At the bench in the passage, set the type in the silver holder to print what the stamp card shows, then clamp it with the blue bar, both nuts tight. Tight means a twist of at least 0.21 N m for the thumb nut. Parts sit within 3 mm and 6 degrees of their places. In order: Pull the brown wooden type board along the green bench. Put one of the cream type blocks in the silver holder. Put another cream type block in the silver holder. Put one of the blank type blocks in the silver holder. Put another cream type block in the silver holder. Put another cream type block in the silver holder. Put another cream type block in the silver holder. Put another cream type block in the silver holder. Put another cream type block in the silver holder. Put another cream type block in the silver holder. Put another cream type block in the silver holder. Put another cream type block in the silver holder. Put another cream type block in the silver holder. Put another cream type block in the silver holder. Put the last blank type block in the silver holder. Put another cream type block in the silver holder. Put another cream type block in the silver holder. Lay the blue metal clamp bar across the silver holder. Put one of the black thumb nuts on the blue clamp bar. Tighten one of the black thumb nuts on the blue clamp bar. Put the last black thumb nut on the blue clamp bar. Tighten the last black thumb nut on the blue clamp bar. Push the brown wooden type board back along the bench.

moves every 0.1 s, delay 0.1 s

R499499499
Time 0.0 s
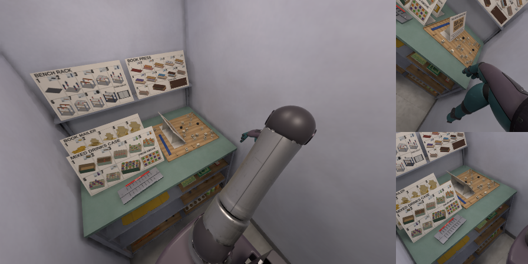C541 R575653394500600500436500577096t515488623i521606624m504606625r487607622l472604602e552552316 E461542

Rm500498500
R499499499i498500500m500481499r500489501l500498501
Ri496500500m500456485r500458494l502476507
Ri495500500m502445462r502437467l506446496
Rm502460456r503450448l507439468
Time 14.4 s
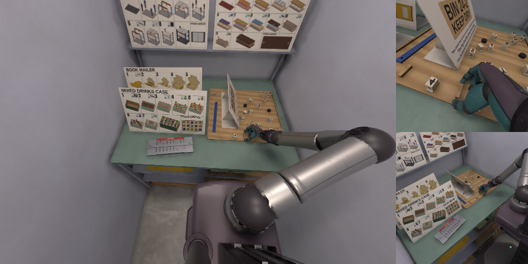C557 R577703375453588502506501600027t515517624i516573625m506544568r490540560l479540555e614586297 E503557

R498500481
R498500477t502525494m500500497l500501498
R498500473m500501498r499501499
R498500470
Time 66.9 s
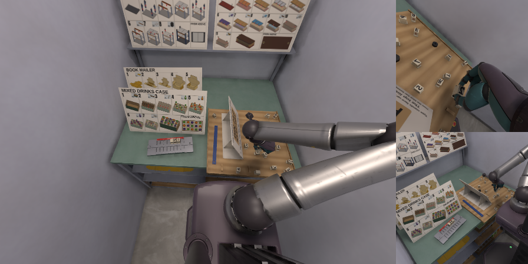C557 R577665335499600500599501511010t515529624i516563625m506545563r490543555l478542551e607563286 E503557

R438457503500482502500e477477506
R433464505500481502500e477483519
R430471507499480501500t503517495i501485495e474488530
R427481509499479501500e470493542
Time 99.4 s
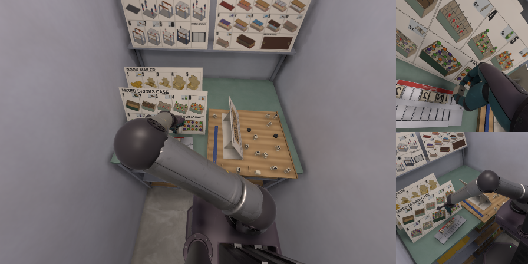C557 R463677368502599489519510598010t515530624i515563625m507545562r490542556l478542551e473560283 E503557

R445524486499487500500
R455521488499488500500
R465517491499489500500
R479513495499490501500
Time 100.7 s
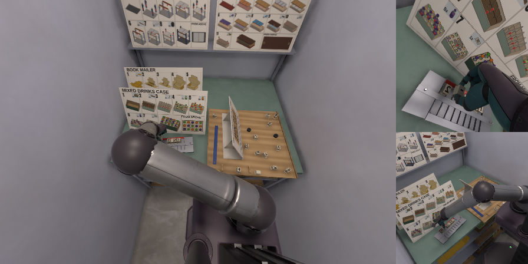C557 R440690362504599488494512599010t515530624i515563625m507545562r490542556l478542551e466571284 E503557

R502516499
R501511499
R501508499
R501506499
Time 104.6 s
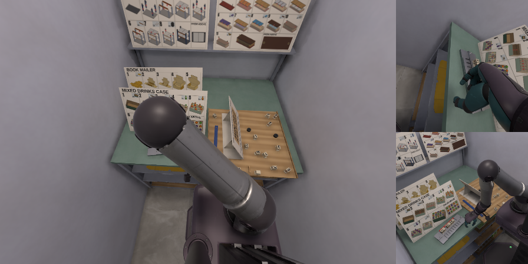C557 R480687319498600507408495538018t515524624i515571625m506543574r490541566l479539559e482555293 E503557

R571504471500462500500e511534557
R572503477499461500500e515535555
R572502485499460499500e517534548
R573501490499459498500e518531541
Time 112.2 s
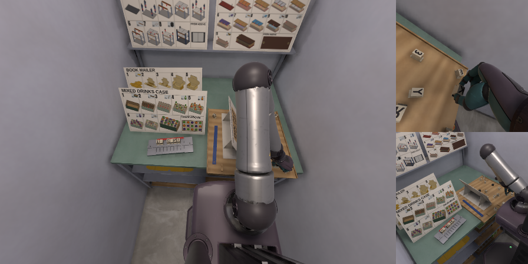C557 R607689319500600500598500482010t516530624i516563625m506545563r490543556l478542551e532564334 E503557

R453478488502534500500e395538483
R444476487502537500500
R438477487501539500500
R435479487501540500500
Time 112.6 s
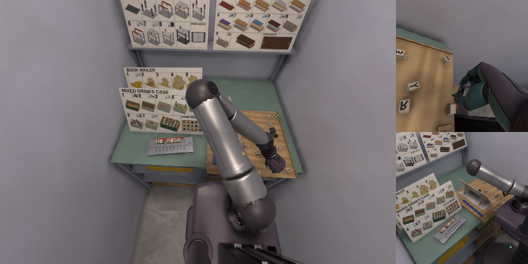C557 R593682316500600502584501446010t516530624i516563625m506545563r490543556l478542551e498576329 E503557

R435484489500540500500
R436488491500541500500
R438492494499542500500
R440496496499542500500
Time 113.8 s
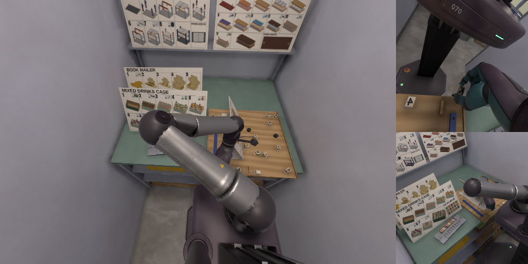C557 R530676314505600498451501413010t516530624i516563625m506545563r490543556l478542551e472580306 E503557

R454506513499543502500
R454506515500543503500e500491492
R455505518500543503500e500490490
R457505520501543504500e498489487
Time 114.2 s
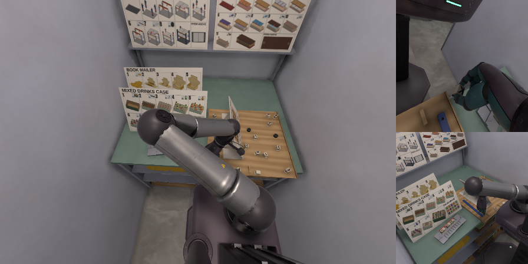C557 R513679318502600495415499448010t516530624i516563625m506545563r490543556l478542551e472577304 E503557

R458504523501543504500e498487484
R460503525501543504500e497486480
R462502528502543504500e497484477
R464502530503543503500e496484473
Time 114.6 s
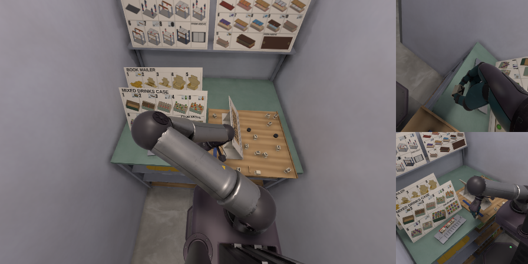C557 R497680326496600496400495497010t516530624i516563625m506545563r490543556l478542551e471573299 E503557

R467502532503543503500e495485470
R469502532503543503500e493488466
R473503531504544502500e492492463
R476505530504544502500e489496462
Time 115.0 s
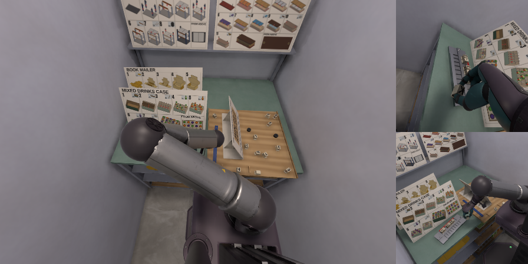C557 R485681338491600502412492546010t516530624i516563625m506545563r490543556l478542551e469568289 E503557

R480507527504544501500e488501460
R484509523504543500500e487508460
R488511517503541500500e485512460
R492512512502537499500e485517463
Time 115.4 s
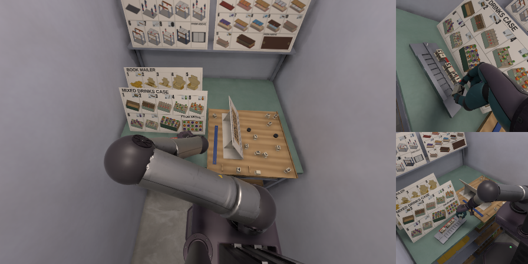C557 R477683349493599510446487583010t516530624i516563625m506545563r490543556l478542551e466568276 E503557

R495512507501532499500
R498512503501526499500
R500509501501519500500
R501506500500513500500
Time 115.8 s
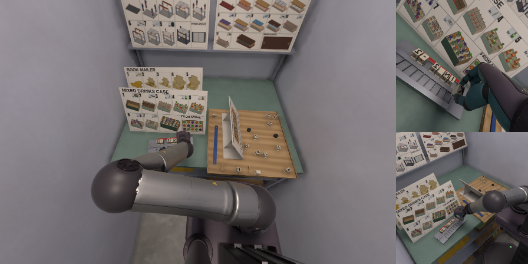C557 R474687352498599514483486598010t516530624i516563625m506545563r490543556l478542551e462574266 E503557

R501503500500507500500
hold
R501501499500501499500
hold
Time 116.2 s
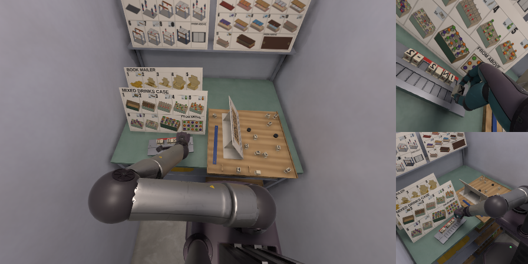C557 R474689353500599514495486599010t516530624i516563625m506545563r490543556l478542551e460576263 E503557

hold
R501500500
R502506499500499499500
R503513499500498498500
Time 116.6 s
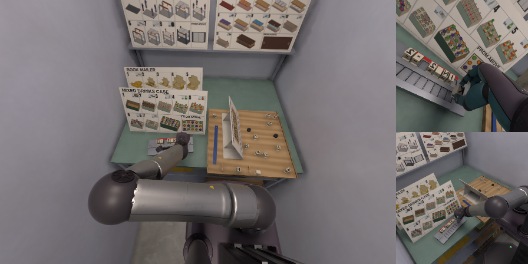C557 R474689353501599514495486599010t516530624i516563625m506545563r490543556l478542551e460577262 E503557

R502517499
R501515499501498499500
R501512499
R501508499
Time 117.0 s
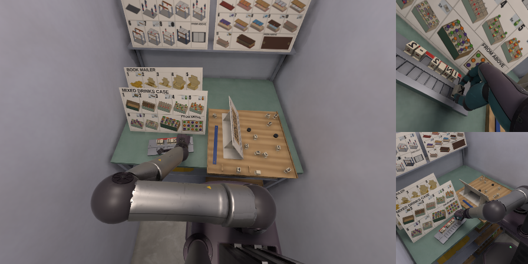C557 R475695352502599514492486599010t516530624i516563625m506545563r490543556l478542551e458582263 E503557

R501506499
R501504499
R501503498
R501501498499500500500
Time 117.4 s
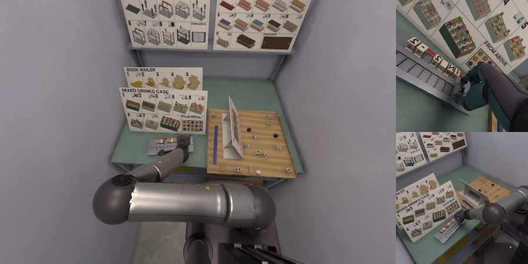C557 R475697352502599515492485599010t516530624i516563625m506545563r490543556l478542551e457586262 E503557

R501502499497500500500
R501502501494501500500
R501503502491500499500
R501502503490500499500t503517495i502484495
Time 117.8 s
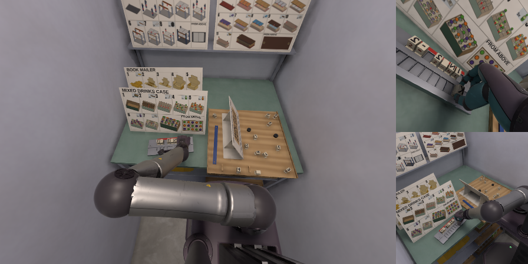C557 R475698352503599510492490599009t516530624i516563625m506545563r490543556l478542551e457584265 E503557

R501501503492500499500
R500500502494500500500
hold
R501499500
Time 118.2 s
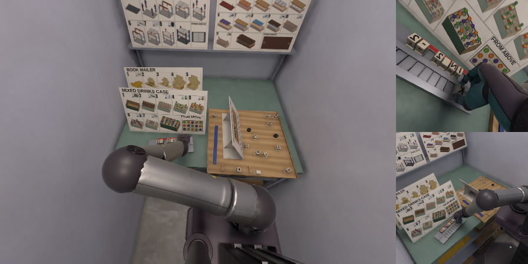C557 R474699353504600501492499600009t517530624i516564625m506545563r490543556l478542551e462576276 E503557

hold
hold
hold
hold
hold
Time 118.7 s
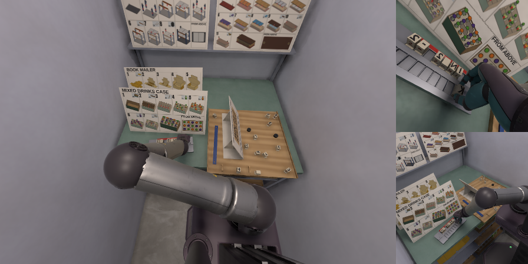C557 R475699353504600500492500600009t517530624i516564625m506545563r490543556l478542551e463575278 E503557

hold
Rt501509498i501491498
Rt499500500i500499500
Rt500498500i500502500
Rt500497500i500503500
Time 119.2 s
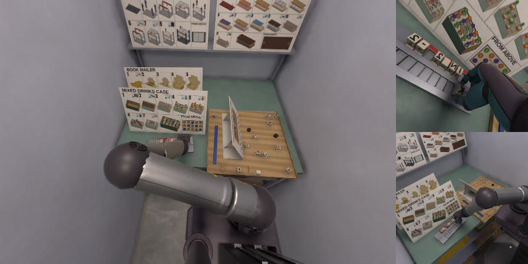C557 R475699353503600500492500600011t516529624i516565626m506545563r490543556l478542551e463575278 E503557

hold
hold
Rt500499500m500499503r500498502l500499502
Rt499499500m500498507r500497504l500499503
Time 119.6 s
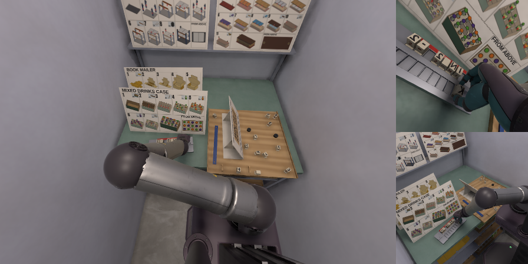C557 R475699353503600500492500600015t516527624i516567626m506545563r490543556l478542551e463575278 E503557

R502497500i499501500m500498507r500497504l501498506
R502491499m500500507r500499506l500499504
R502481499500498500500t499497500i499503500m500500502l500500503
R502470498500493500500m500500502l500500502
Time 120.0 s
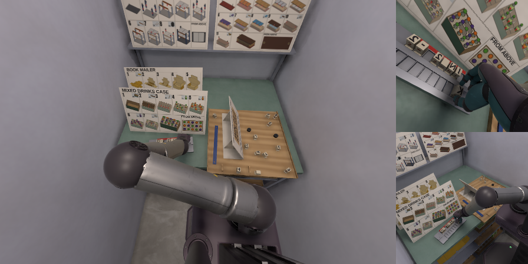C557 R475697353504600500492500600015t516526624i515568626m507543571r490540562l478540556e463574278 E503557

R505461496500484500500m500500502r500500502
R512458492500473500500r500500502l500500502e537452510
R520460486500464500500m500501502e542453516
R527467480500460500500l501500501e543459520
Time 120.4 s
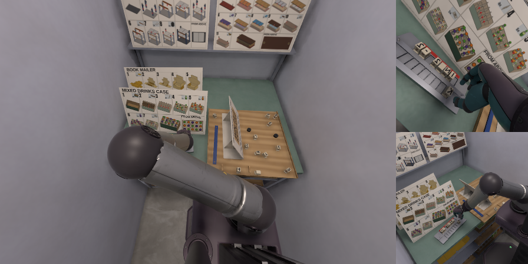C557 R477684351504600501470500595019t515523624i515571626m507543573r490540565l478540558e472561279 E503557

R532474476500458499500l501499501
R537482472501458499500
R541487470501458500500
R544491467500458500500
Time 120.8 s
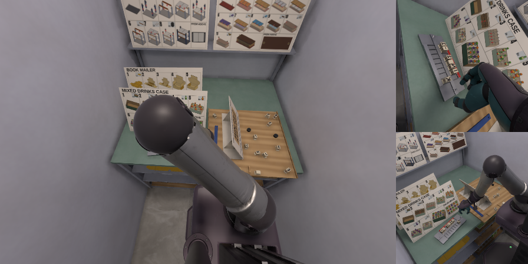C557 R488676343504600505428500569020t515523624i515571626m507544574r490540566l479539560e486548286 E503557

R547494466500459500500e521500532
R549497465500459499500
R552500466501459499500
R554501467501459499500
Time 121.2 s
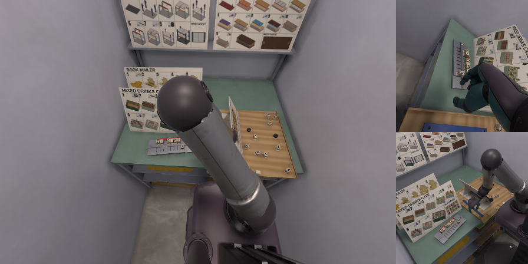C557 R504674332502600508403500526020t515523624i515571626m507544574r490540566l479539560e494547296 E503557

R556504470501459500500
R558506473501459500500e517523544
R559509477502459500500e517528545
R558512481502458501500
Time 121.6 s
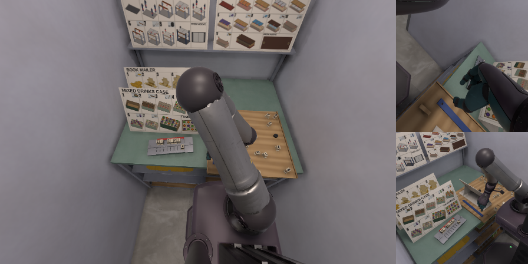C557 R523675322498599510403500477020t515523624i515571626m507544574r490540566l479539560e500552310 E503557

R557515486502458501500
R555517489502458501500
R552518492502458501500
R548519494502459502500
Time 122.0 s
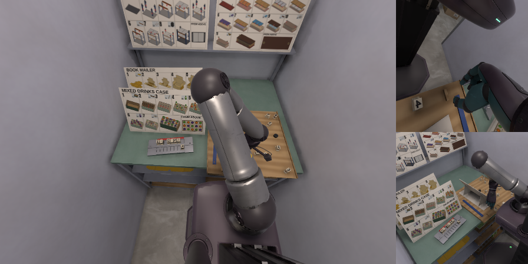C557 R541680318490599511426500433020t515523624i515571626m507544574r490540566l479539560e507561324 E503557

R541519497501461502500
R533519498501464501500
R524517499500469500500e494521510
R516514499500475500500e491517506
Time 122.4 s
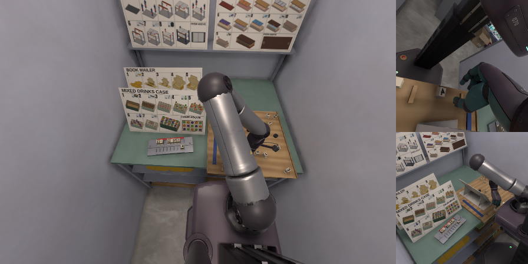C557 R555686316484598506464500407020t515523624i515571626m507544574r490540566l479539560e511570332 E503557

R509511500500481500500
R505508500500487500500
hold
R502502499500497500500
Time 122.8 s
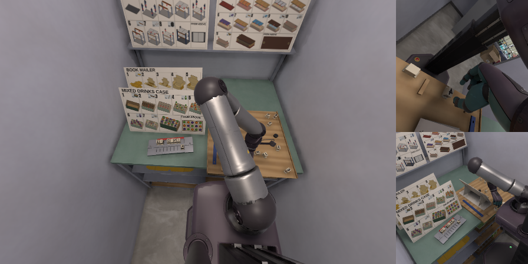C557 R558690316482598502486500401020t515523624i515571626m507544574r490540566l479539560e508574334 E503557

R501500499
hold
hold
R501508499
R501517500
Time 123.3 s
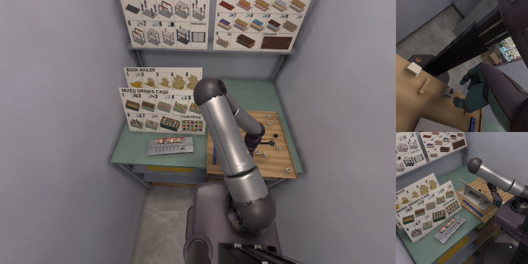C557 R558690316482598502487500401020t515523624i515571626m507544574r490540566l479539560e508575334 E503557

R501523500
R501523500
R501518499501500499500
R501513499
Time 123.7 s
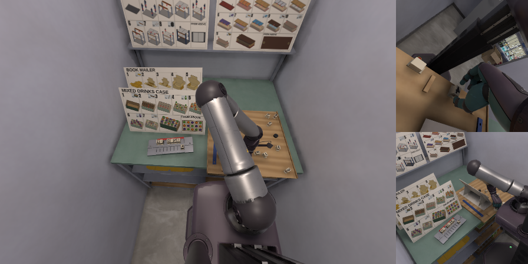C557 R558698317482598502487499401020t515523624i515571626m507544574r490540566l479539560e509580337 E503557

R501507499
hold
R501501499
hold
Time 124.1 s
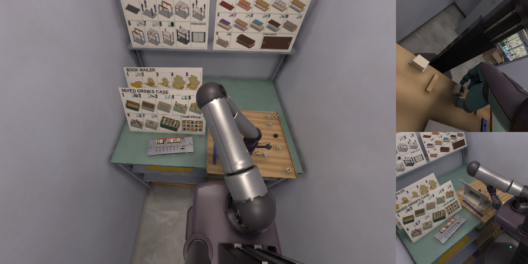C557 R558700317483599503487500401020t515523624i515571626m507544574r490540566l479539560e510583338 E503557

Rt500510500i500494500
hold
Rt500505500i500494500
Rt500499500i500498500
Rt501506498i501491498m500500499r500500499l500500499
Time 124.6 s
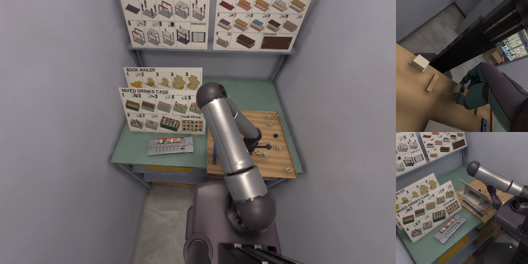C557 R558701317483599503487500401011t515530625i515567626m507544574r490540566l479539560e510583338 E503557

Rt501514496i502485496m500500497r500500497l500500497
Rt502519494i503482494l501500497
Rm500500497r500500497
R500498499t502519494i503482494m500500497r500500497l501501498
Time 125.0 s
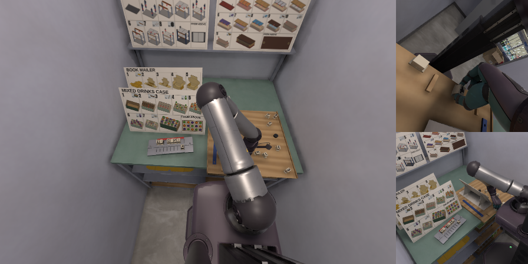C557 R558701317483599503487500401009t515530624i515564626m507544572r490540563l479539557e510583338 E503557

R500494499m500500497l500500498
R500487499m500500497r500500497l500500498
R501480499m500500497r500500497l500500498
R501477499
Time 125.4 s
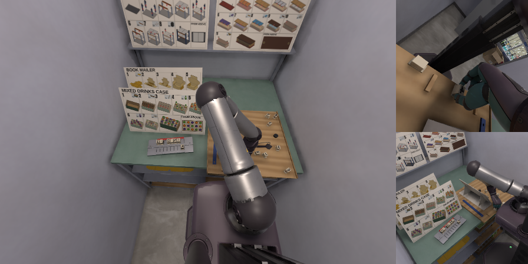C557 R558699317483599503487501401009t515531624i515564626m507544568r490540560l479539555e509581337 E503557

R501477499m500500497r500501498l500501498
R501482499
R501489499
Rm500501498r499501499l500501499
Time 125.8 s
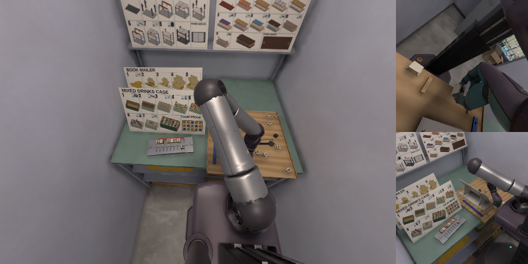C557 R558691317483599503487501401009t515531624i515564625m507544565r491540558l479540552e508575334 E503557

R501499499
hold
Rr500501499l500501499
R501499499500502500500
R500498499500505500500
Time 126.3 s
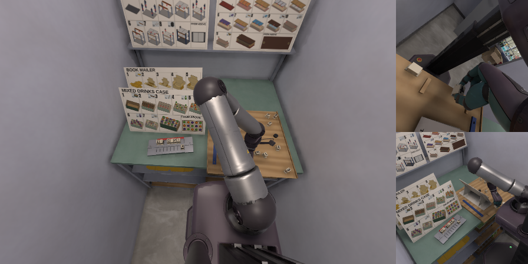C557 R558690317483599503487500401009t515531624i515564625m507545563r490542556l478542551e508574334 E503557

R498495499500511501500
R494492499500518501500
R486489500501526501500
R476488502501533500500
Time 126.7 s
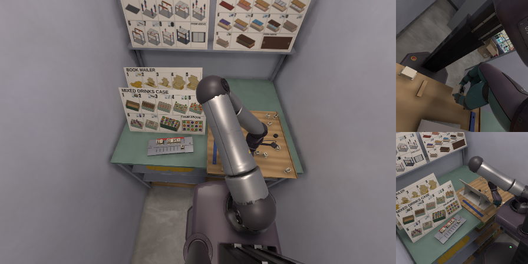C557 R557688317484599505472500404009t515531624i515564625m507545563r490542556l478542551e510573334 E503557

R465487504501538500500e499481488
R456487505502540500500e492478482
R449487507502541500500e487475477
R444487508502541500500e483471470
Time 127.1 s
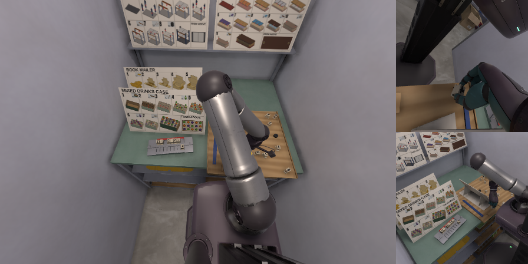C557 R544684319489598513433502426009t515531624i515564625m507545563r490542556l478542551e510567330 E503557

R440488510502541500500e480469464
R438488512503541500500e477467455
R437487514503541499500e476466447
R437486517502540499500e477466440
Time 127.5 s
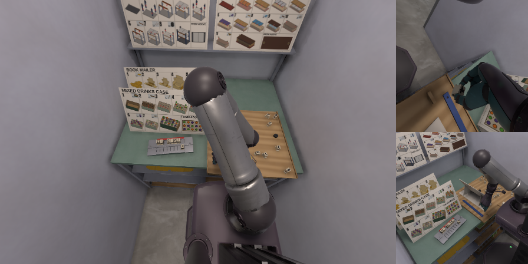C557 R523680323498598519406504468009t515531624i515564625m507545563r490542556l478542551e503556318 E503557

R437486521501540499500
R437486525501540499500
R437488529500540498500
R437491532500539498500
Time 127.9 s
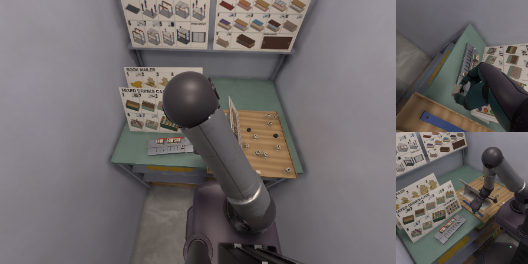C557 R502675331510598518401507516009t515531624i515564625m507545563r490542556l478542551e496545297 E503557

R436497535500537498500e481499466
R435502537500536499500e475509478
R435508537500536499500
R435512537500536499500
